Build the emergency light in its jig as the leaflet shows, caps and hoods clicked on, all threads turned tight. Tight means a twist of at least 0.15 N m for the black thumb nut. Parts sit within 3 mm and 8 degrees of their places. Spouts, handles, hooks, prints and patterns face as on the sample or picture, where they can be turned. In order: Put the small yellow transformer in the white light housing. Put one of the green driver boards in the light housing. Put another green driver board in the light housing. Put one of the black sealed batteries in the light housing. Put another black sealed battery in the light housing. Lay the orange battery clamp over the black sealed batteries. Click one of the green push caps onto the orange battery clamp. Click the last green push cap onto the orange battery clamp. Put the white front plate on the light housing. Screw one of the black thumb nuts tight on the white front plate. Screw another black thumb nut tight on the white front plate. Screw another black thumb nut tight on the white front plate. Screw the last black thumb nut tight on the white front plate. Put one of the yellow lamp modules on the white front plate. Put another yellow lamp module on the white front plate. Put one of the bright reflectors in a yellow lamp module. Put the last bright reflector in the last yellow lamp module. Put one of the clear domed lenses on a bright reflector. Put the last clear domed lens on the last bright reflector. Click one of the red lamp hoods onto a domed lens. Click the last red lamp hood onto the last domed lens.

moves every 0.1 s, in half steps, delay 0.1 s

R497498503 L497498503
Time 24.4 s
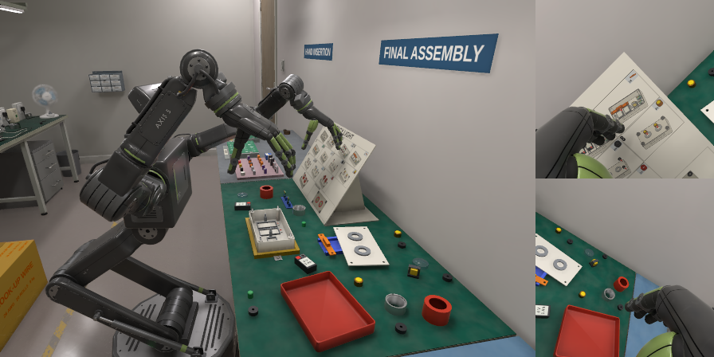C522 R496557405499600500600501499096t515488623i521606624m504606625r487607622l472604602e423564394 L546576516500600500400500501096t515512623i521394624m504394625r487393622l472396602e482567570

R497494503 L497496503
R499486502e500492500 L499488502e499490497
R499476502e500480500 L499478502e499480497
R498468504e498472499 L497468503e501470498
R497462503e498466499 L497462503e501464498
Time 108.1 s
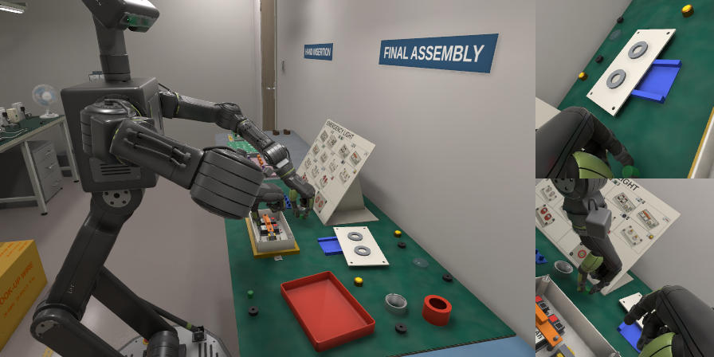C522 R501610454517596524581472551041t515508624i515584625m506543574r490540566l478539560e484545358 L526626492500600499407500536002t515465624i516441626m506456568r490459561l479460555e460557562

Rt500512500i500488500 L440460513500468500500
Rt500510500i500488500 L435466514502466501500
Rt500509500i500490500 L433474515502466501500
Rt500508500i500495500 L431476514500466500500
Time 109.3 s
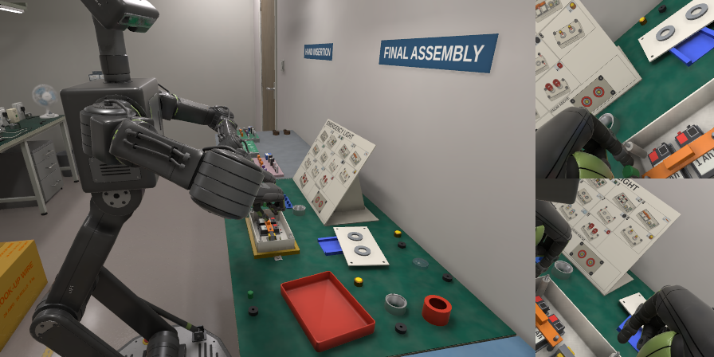C522 R501610455517596524581472551012t515527624i516565625m506543574r490540566l479539560e484545358 L498620498500600500402500482002t515465624i516441626m506456568r490459561l479460555e453563568

hold
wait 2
L500498500
hold
hold
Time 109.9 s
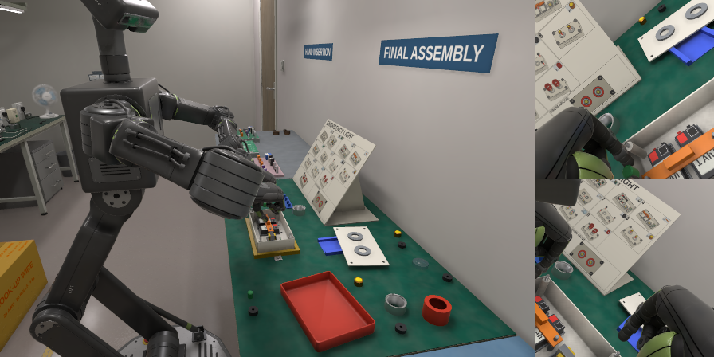C522 R501610455517596524581472551013t515526624i515566625m506543574r490540566l479539560e484545358 L498620498500600500402500482002t515465624i516441626m506456568r490459561l479460555e453563568

hold
L498510499498500499500
L498522499496500498500
L496526500
L498522499498500499500
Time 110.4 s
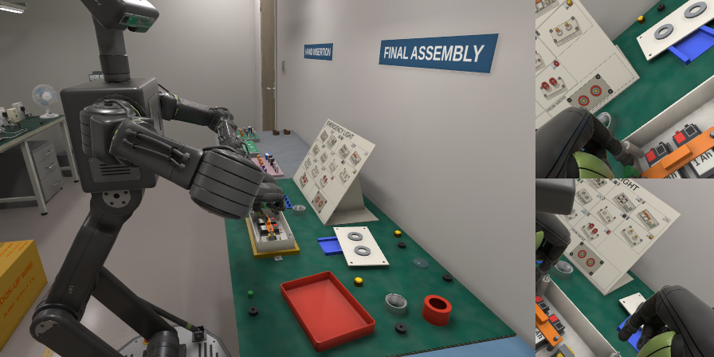C522 R501610455517596524581472551013t515526624i515566625m506543574r490540566l479539560e484545358 L498623498501600499402500482002t515465624i516441626m506456568r490459561l479460555e452565568

L498520499
L498516499
L497514501
L497510501
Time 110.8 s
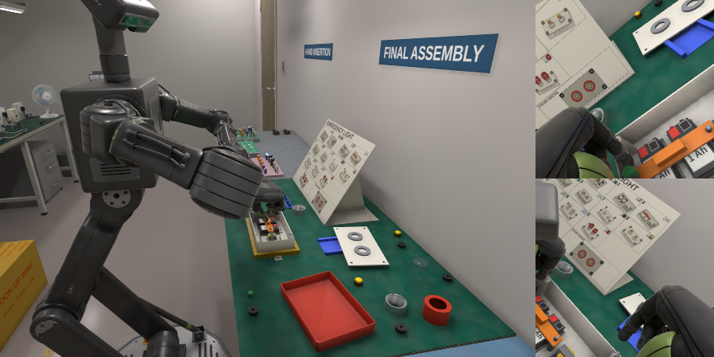C522 R501610455517596524581472551013t515526624i515566625m506543574r490540566l479539560e484545358 L498627498501600498402501482002t515465624i516441626m506456568r490459561l479460555e451567567

L497504501
L498500499
hold
hold
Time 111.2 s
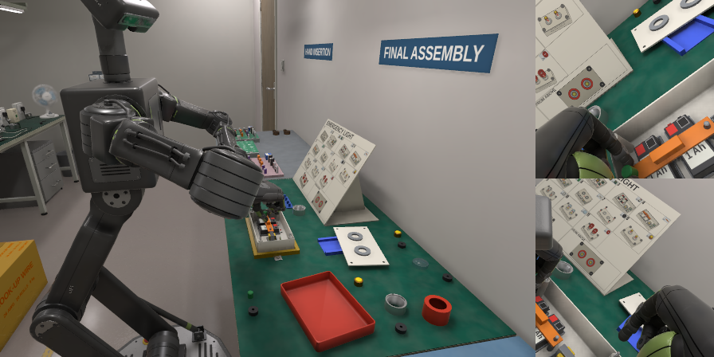C522 R501610455517596524581472551013t515526624i515566625m506543574r490540566l479539560e484545358 L498629498501600498402500482002t515465624i516441626m506456568r490459561l479460555e451567567

Lt500497500i500503499
L500496500t500501500i500500501
L500494500t500502500i500498500
L497494501t500504500i500496500
L497488501502500501500t500505500i499494499m500500502r500500501l500500501
